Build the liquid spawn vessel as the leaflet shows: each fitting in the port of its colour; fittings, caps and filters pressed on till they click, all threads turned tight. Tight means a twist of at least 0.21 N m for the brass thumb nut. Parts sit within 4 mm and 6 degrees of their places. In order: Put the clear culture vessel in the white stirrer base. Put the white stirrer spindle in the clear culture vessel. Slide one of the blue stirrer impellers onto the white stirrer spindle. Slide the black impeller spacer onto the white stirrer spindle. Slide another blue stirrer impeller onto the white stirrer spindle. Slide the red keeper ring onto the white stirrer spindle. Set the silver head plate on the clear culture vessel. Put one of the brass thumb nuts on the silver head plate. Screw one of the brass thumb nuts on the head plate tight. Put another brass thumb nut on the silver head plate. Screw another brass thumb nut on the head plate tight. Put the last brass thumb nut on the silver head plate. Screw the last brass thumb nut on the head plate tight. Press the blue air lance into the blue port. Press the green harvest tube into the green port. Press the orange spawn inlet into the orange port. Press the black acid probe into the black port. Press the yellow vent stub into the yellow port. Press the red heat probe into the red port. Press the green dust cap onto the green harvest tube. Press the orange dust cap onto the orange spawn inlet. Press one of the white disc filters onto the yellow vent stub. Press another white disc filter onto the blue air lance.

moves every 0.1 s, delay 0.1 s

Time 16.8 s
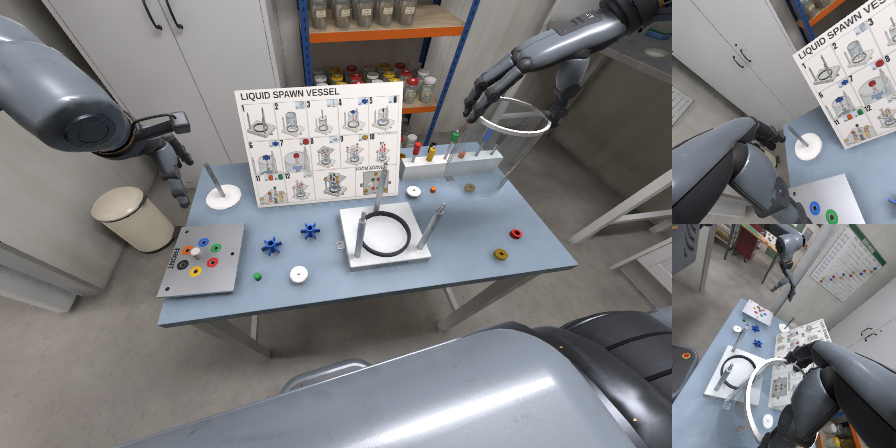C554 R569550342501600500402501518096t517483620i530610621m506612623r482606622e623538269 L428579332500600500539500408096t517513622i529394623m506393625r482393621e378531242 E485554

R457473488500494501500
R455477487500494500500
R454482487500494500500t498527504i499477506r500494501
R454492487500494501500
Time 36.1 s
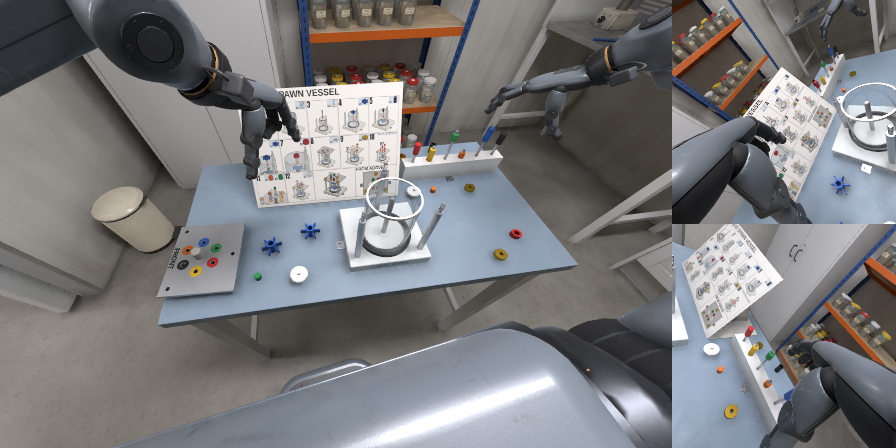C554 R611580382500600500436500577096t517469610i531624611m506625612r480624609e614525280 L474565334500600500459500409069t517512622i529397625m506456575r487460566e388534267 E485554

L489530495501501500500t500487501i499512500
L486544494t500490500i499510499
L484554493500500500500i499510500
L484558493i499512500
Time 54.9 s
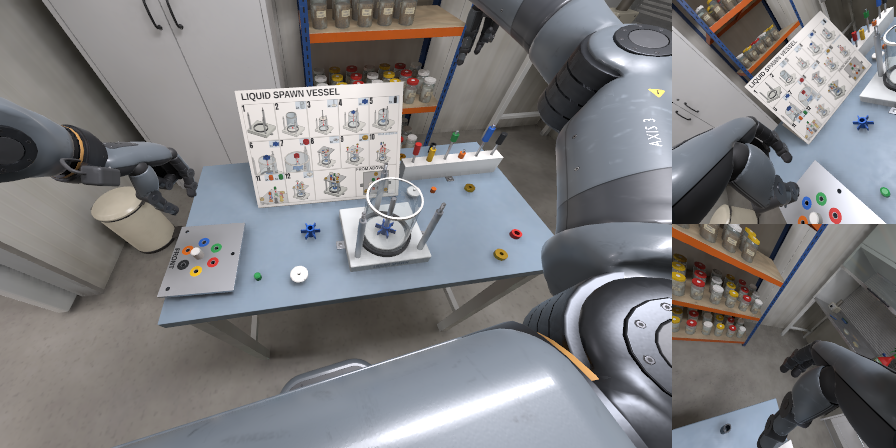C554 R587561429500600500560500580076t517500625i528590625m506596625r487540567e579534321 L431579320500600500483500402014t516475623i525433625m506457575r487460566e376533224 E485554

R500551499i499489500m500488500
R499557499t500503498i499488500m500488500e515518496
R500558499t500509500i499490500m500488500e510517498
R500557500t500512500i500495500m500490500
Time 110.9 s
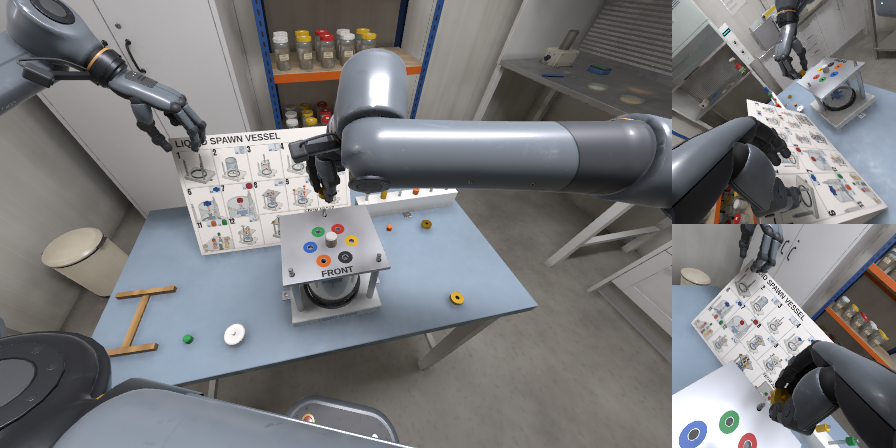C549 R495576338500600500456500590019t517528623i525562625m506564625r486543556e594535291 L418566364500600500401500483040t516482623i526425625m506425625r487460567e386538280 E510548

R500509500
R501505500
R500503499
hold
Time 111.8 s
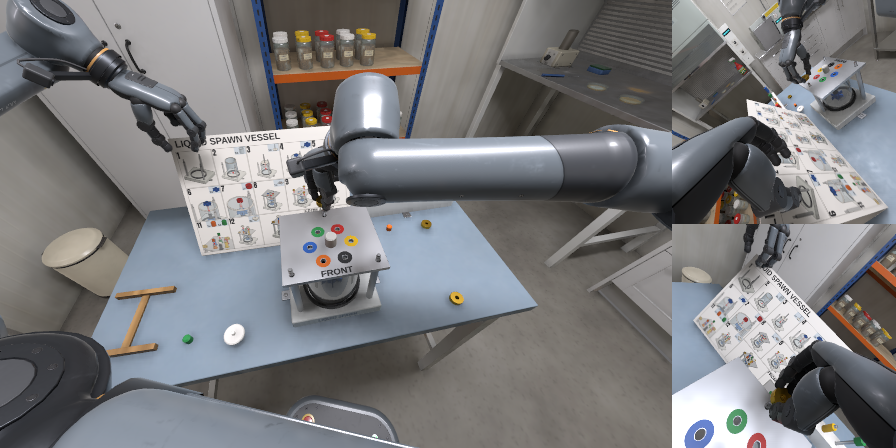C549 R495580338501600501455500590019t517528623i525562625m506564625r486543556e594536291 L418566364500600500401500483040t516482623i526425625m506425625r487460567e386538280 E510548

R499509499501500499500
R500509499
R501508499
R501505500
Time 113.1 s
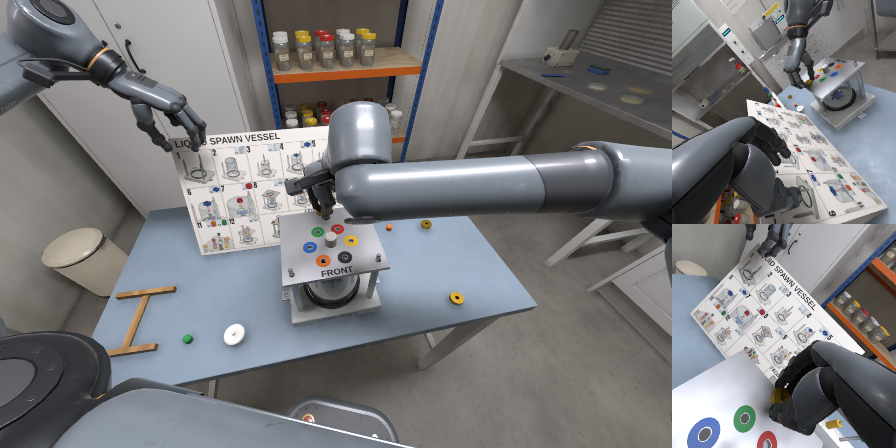C549 R495585338501600502459499591019t517528623i525562625m506564625r486543556e593539293 L418566364500600500401500483040t516482623i526425625m506425625r487460567e386538281 E510548

R501501500500523500500
R501501501500533499500e475492511
R501501501500541499500
R501500501500547499500
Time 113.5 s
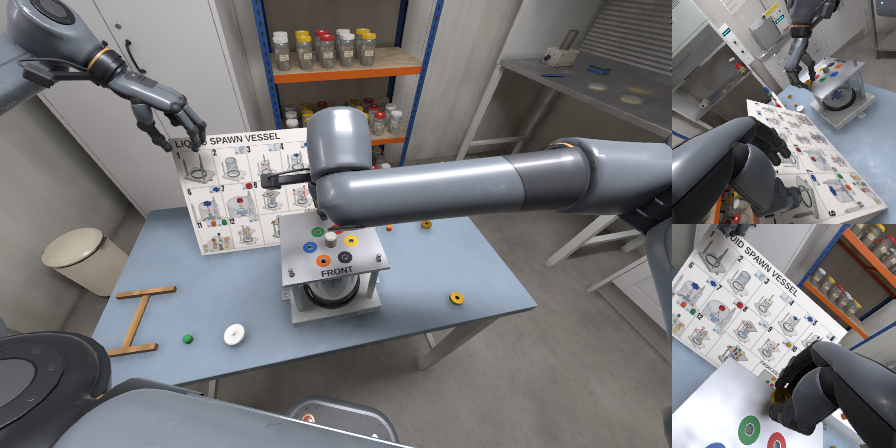C549 R495585338501600501498499600019t517528623i525562625m506564625r486543556e583536297 L418566364500600500401500483040t516482623i526425625m506425625r487460567e386538281 E510548

R501500501500549499500e454480510
R502501501500550499500e451459501
R503500501500550499500e448452493
R503500500500550499500e447456487
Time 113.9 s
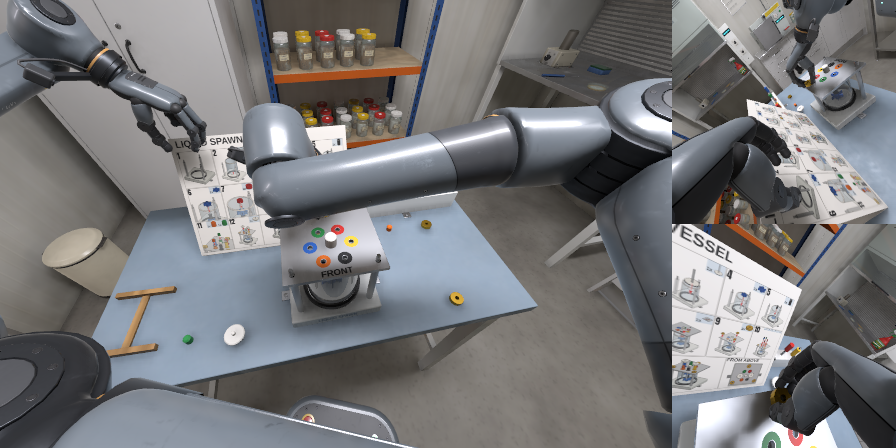C549 R495585338501600499573500568019t517527623i525562624m506564625r486543556e563523298 L418567364500600500401500483040t516482623i526425625m506425625r487460567e386538281 E510548

R503500500500550499500e445463483
R504500500500547499500e449473482
R503499500500529500500e469486488
R502499500500510500500
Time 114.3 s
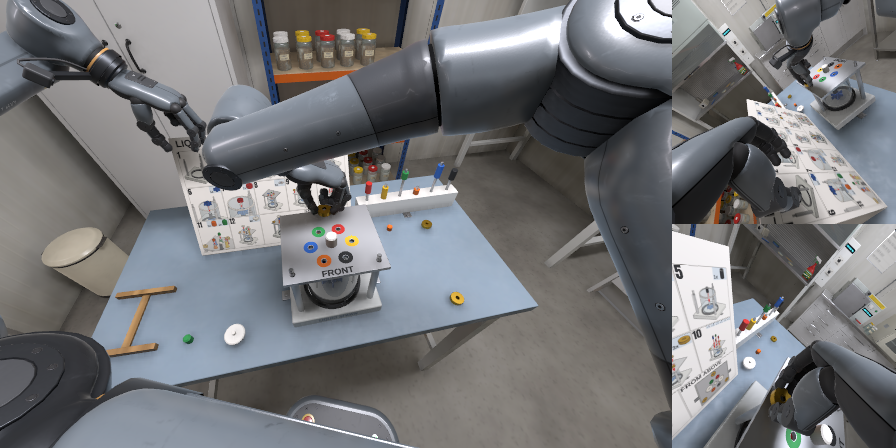C549 R496585338501600498599499514019t517527623i525562624m506563625r486543556e543511291 L418567364500600500401500483040t516482623i526425625m506425625r487460567e386538280 E510548

Rt504533487m500483492
hold
Rt503526491i499489496m500487494
R501500499500498500500t501509498i500496499m500495498
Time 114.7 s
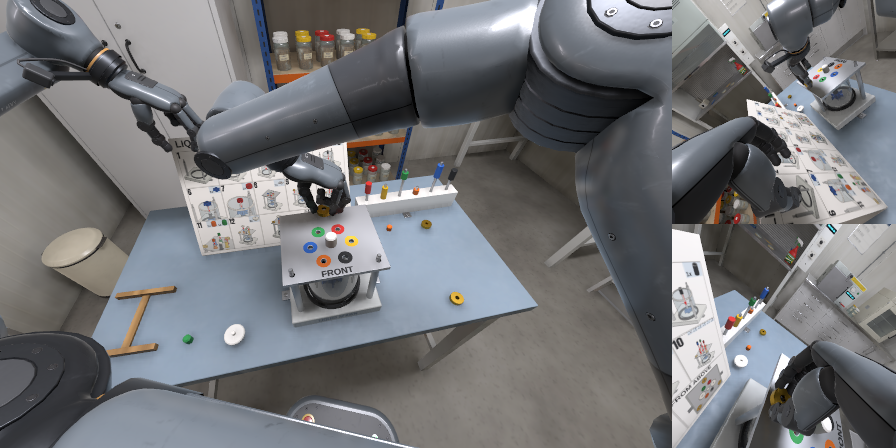C549 R496585338501600498599499511019t517527624i525562624m506563625r486543556e542511291 L418567364500600500401500483040t516482623i526425625m506425625r487460567e386538280 E510548

R501500499500497500500t500499500i500501500m500501500e498495497
R500501500500497500500t500499500i500501500e495493495
R499501500500496500500t500499500i500502500m500502500e496494495
R499501499500493500500t500499500i500502500m500503500e501495496
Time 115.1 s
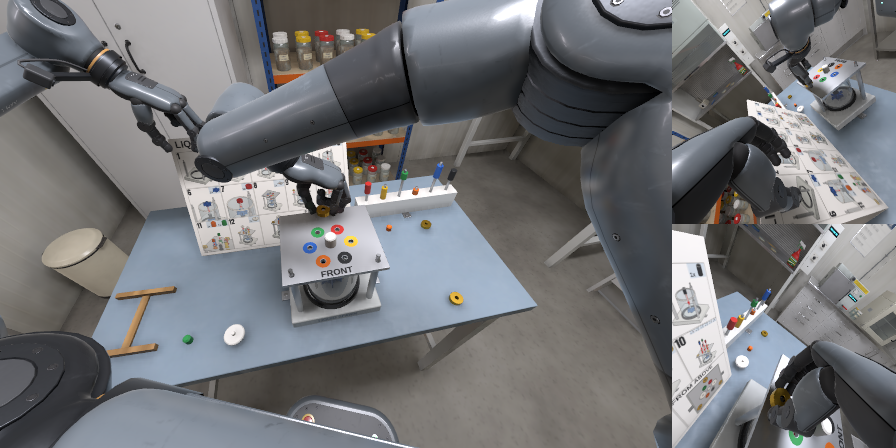C549 R495586338501600499599499515024t517524624i525564625m506565625r486543556e541509289 L418567364500600500401500483040t516482623i526425625m506425625r487460567e386538281 E510548

R500501500500486500500t500496500i501507500m500506500r500499502
R501500500500469500500t500495500i501509500m500507500r500499505
R500500500500454501500t500497500i501506500m500505500r500499505
R500500499500448501500t500500499r500499505
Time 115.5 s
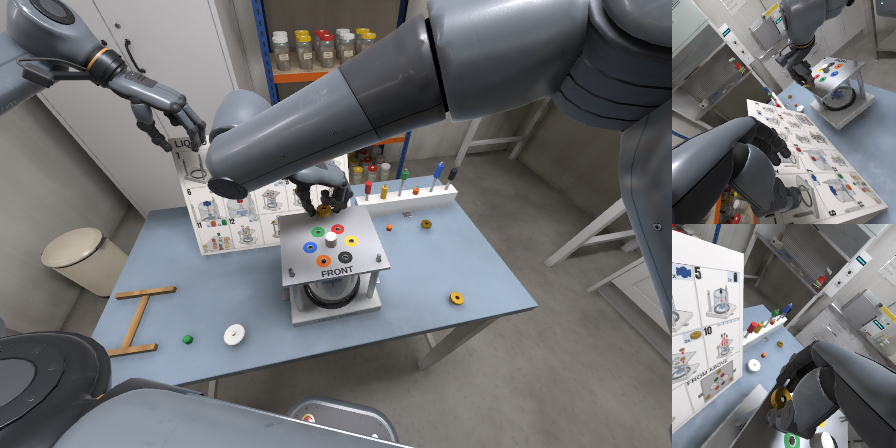C549 R495586338502600500577499564036t517520624i526572625m506572625r487542561e549504288 L418567364500600500401500483040t516482623i526425625m506425625r487460567e386538281 E510548

R500500499500447501500t500501500r500499505
R500500499500446501500t500501500r500499504
R500500499500445501500r500499503
R500500498500446502500e553507491
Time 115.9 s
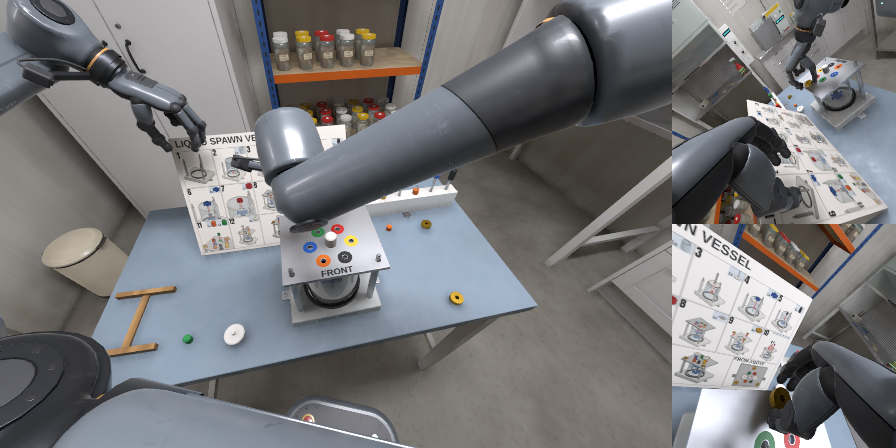C549 R495586338502600501516498599035t517521624i526572625m506573625r487541566e570503286 L418567364500600500401500483040t516482623i526425625m506425625r487460567e386538280 E510548

R501500498500446502500
R501500498501448502500e542512490
R501500500500451502500
R501500500499456502500
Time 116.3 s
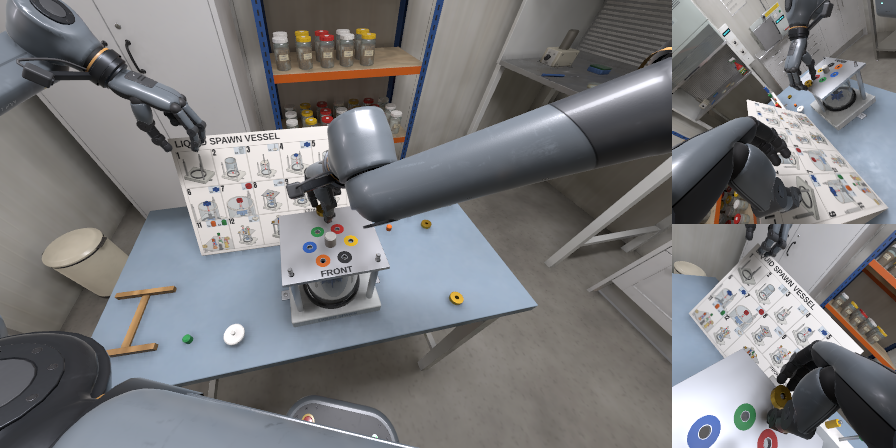C549 R495586337500600503442498581035t517521624i526572625m506573625r487540566e587507282 L418566364500600500401500483040t516482623i526425625m506425625r487460567e386538281 E510548

R501499501500463502500
R500499501500468501500e511516505
R500499500500467501500e516537514
R500500500500464501500e517557520
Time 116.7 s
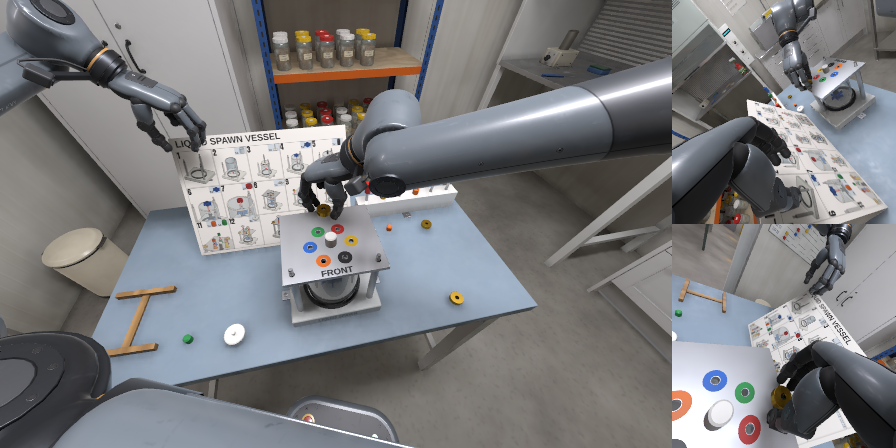C549 R495586337498600502409497541035t517521624i526572625m506573625r487540566e593516284 L418567364500600500401500483040t516482623i526425625m506425625r487460567e386538281 E510548

R501500500500462501500e508562522
R501500500500457501500
R501499500500450501500
R500499500500446501500
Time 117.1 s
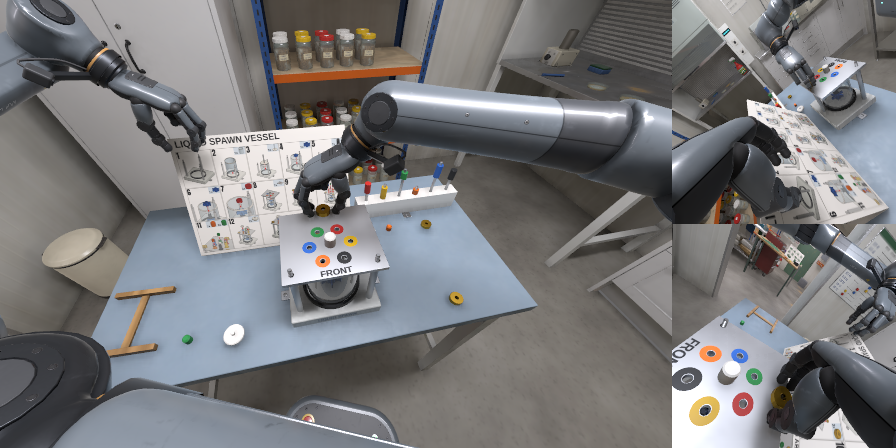C549 R496585337496600500405496468035t517521624i526572625m506573625r487540566e591538293 L418566364500600500401500483040t516482623i526425625m506425625r487460567e386538280 E510548

R500500500499446501500e452517523
R500501500499445500500
R500500501500446499500e438498515
R500501500500450499500
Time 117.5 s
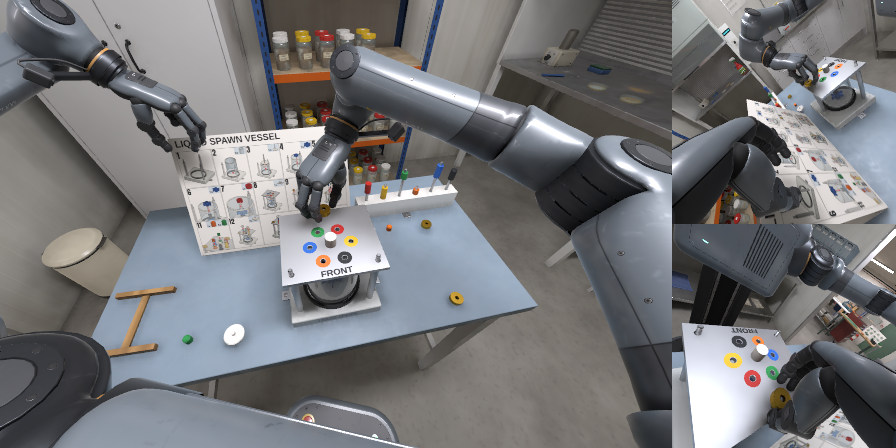C549 R496586337496600495450494414035t517521624i526572625m506573625r487540566e569543301 L418566364500600500401500483040t516482623i526425625m506425625r487460567e386538280 E510548

R500499500501456499500e451496504
R500500500501461499500e456479498
R500501501501463498500e450458491
R501500501501463498500e445451482
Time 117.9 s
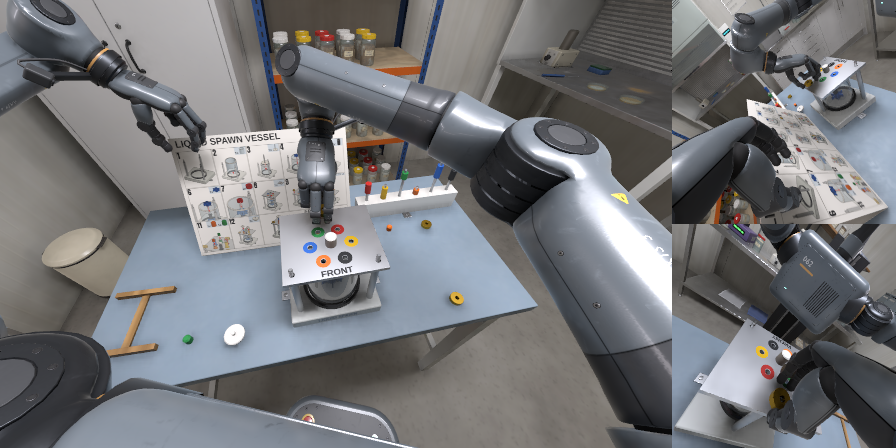C549 R496586337499600494509494401035t517521624i526572625m506573625r487540566e548535301 L418567364500600500401500483040t516482623i526425625m506425625r487460567e386538280 E510548

R501498502501466499500e448460478
R501497502501478500500e467478484
hold
hold
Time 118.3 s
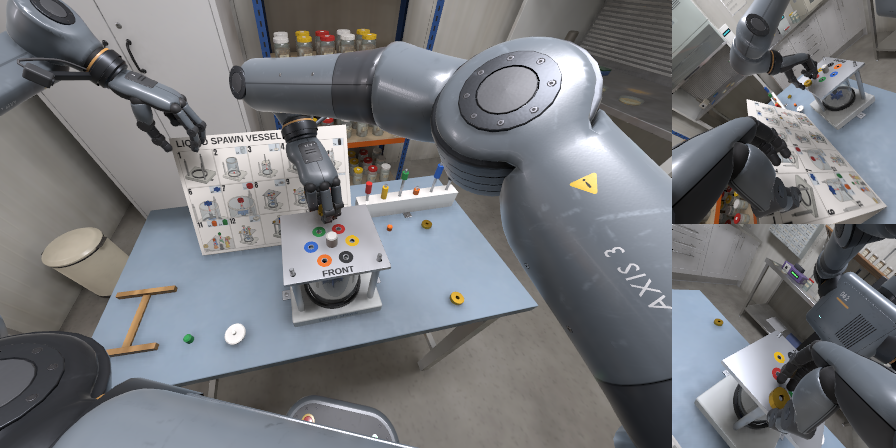C549 R496585338502600495542494409035t517521624i526572625m506573625r487540566e534524295 L418566364500600500401500483040t516482623i526425625m506425625r487460567e386538281 E510548

hold
Rt500501500i500499500m500498500
Rt500505500i500495500m500494500
hold
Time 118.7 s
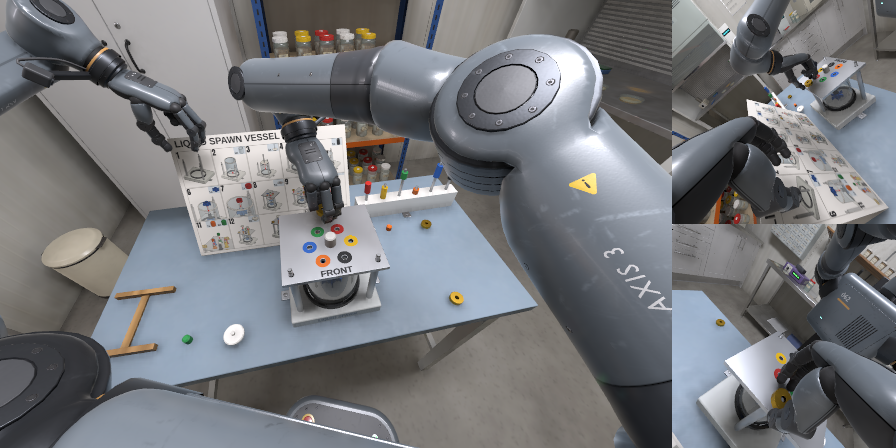C549 R496585338502600495542495409031t517522624i526571625m506570625r487540566e534524295 L418566364500600500401500483040t516482623i526425625m506425625r487460567e386538281 E510548

Rt500505500i500495500m500494500
Rt500499500i500495500m500494500
Ri500495500m500494500
Ri500495500m500499499
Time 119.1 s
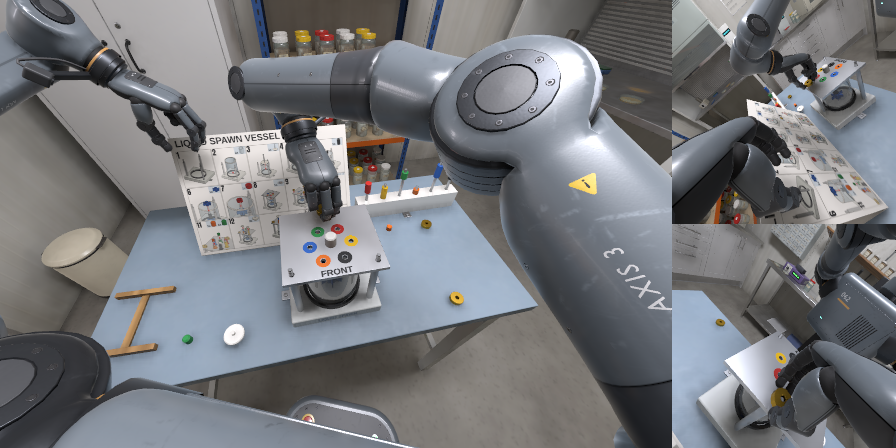C549 R496585338502600495542494409025t517522624i525564625m506564626r487540566e534524295 L418566364500600500401500483040t516482623i526425625m506425625r487460567e386538281 E510548

Ri500497500
Rt501514497i500495498m500493497r500500499
Rt502524493i499491496m500487495r500500497
R499501500500504500500t502522494m500488496
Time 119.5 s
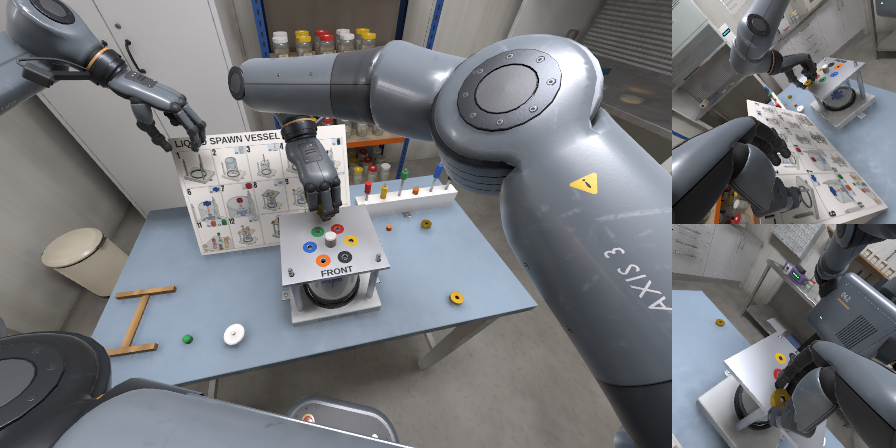C549 R496585338502600495542495409021t517525623i525563624m506563624r487540565e534524295 L418566364500600500401500483040t516482623i526425625m506425625r487460567e386538280 E510548

R499501500500511500500t502524493i499489496m500487495r500500497e508506506
R499501500500520500500t502523493r500500497e519509509
R499501500500529500500t502526492i499487496m500486494r500500497e529510511
R499501499500540500500t503529490i499485495m500484493r500500497e545511512
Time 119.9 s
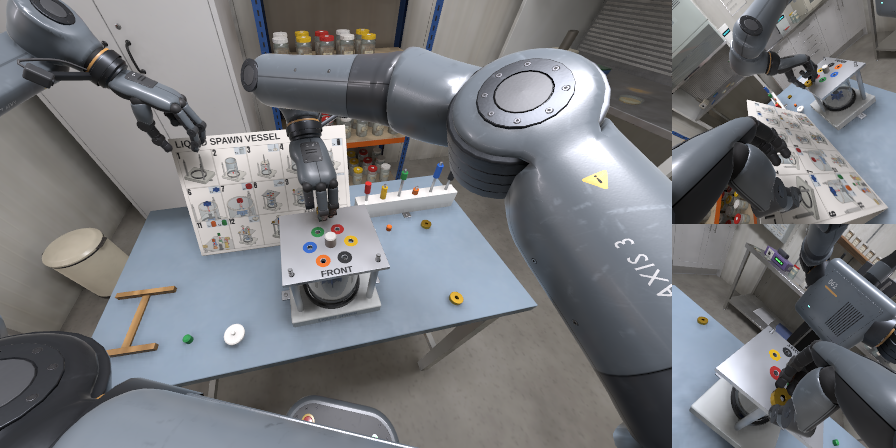C549 R496586338500600495507495400020t517526623i525563624m506563625r487540561e541527298 L418567364500600500401500483040t516482623i526425625m506425625r487460567e386538281 E510548

R499501499500549500500t503531488i499484494m500483492r500500497e560512510
R500501499499553500500i499483494e568516505
R500501499499554500500t503531488r500501498e571520498
R499501499500553500500t502528490i499485495m500485494
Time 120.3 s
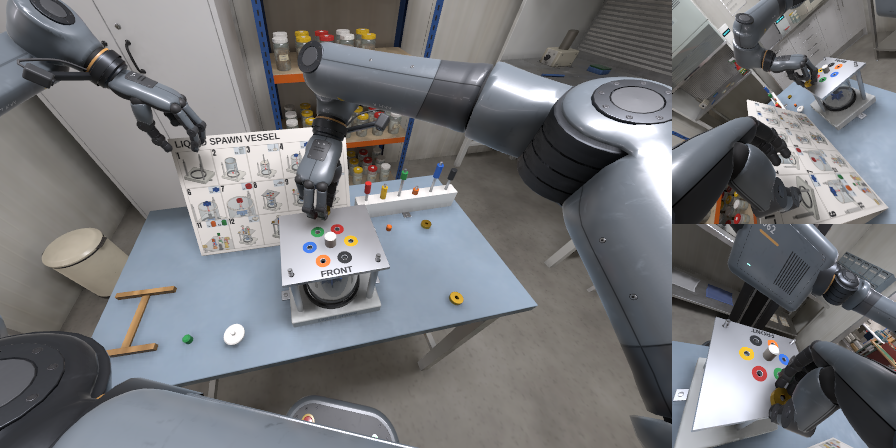C549 R496586337497600496441495419020t517526623i525563624m506563624r487541558e569533300 L418566364500600500401500483040t516482623i526425625m506425625r487460567e386538280 E510548

R499501499500553500500t503531488i499483494m500483492r500501499
R500501500500553500500m500483493r500501499e546475475
R500501500500553500500r500501499
R500501500500550500500r500501499e518455471
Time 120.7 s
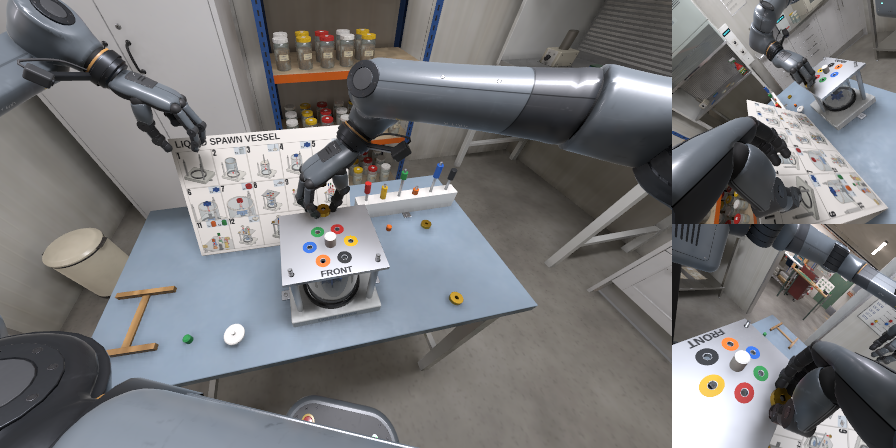C549 R495586337495600499401495486020t517526623i525563624m506563625r487542557e589524291 L418567364500600500401500483040t516482623i526425625m506425625r487460567e386538281 E510548

R500502500500546500500
R501502500500540499500e476437470
R501502501500534499500
R501503501500530499500
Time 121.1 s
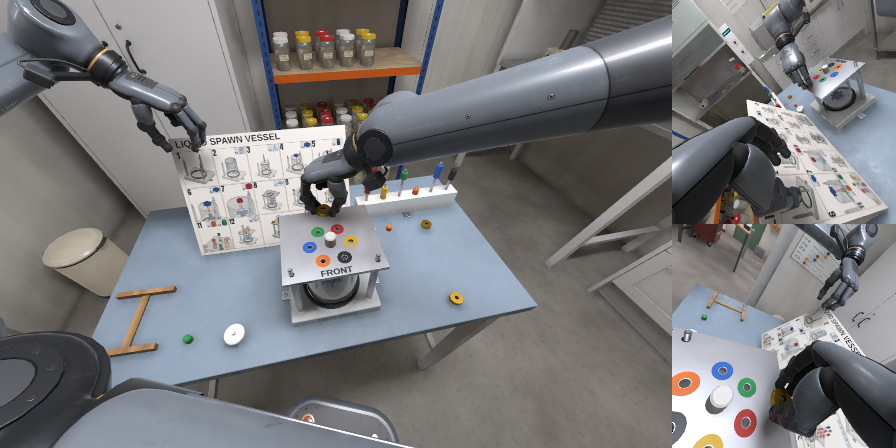C549 R494586337495600502411494545020t517526623i525563624m506563625r486543556e581498278 L418567364500600500401500483040t516482623i526425625m506425625r487460567e386538281 E510548

R502502500500528499500
R503502501500525499500
R504501502501522498500
R504501502501521498500
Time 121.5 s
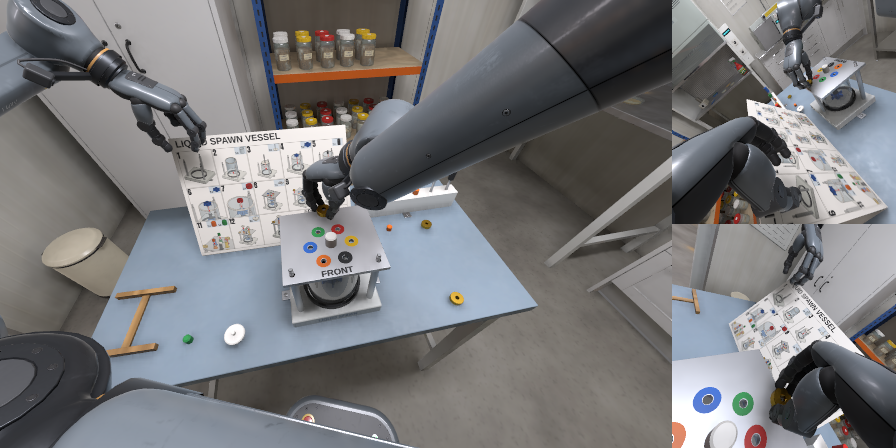C549 R494586337495600504433494574020t516526623i525563624m506563625r486543556e548481261 L418567364500600500401500483040t516482623i526425625m506425625r487460567e386538281 E510548

R505501502501520498500
R505500503501519499500
R505500502500514499500e472504485
R504501501500507499500e490502495
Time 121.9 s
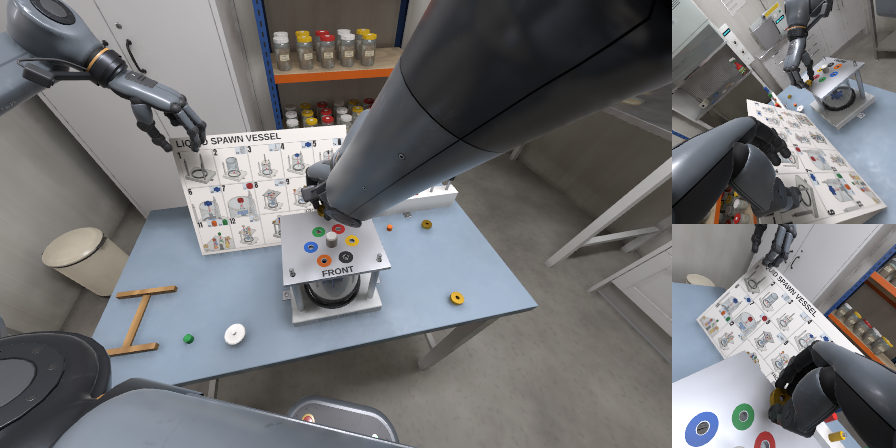C549 R495586337496600505455494589020t518526623i525563624m506562625r486543556e529482251 L418567364500600500401500483040t516482623i526425625m506425625r487460567e387538281 E510548

R505501501e498501499
hold
hold
R503501500499499498500t501520495i499490497m500490496
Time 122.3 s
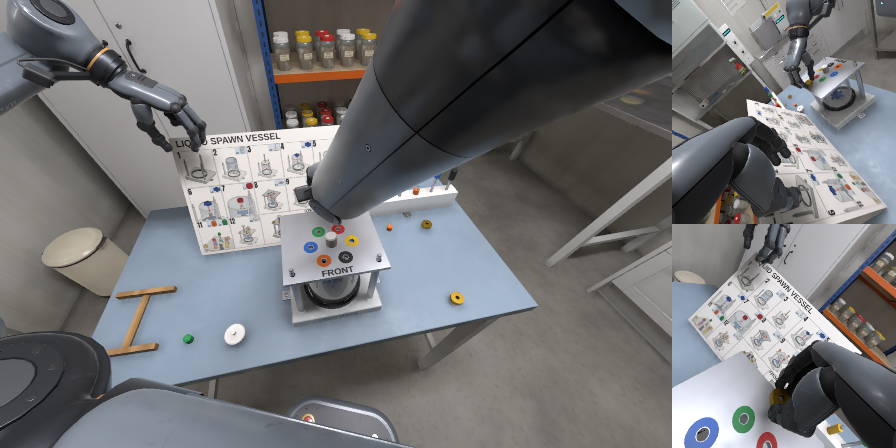C549 R494586337496600506456493589020t518526623i525563625m506562625r486543556e528482250 L418567364500600500401500483040t516482623i526425625m506425625r487460567e386538281 E510548

R502501500499498499500t500503499i500498499m500498499
R501501499500497499500t500499500i500501500m500501500
R501501498500496499500t500499500i500501500m500501500
R500501498500493499500t500499500i500501500m500502500
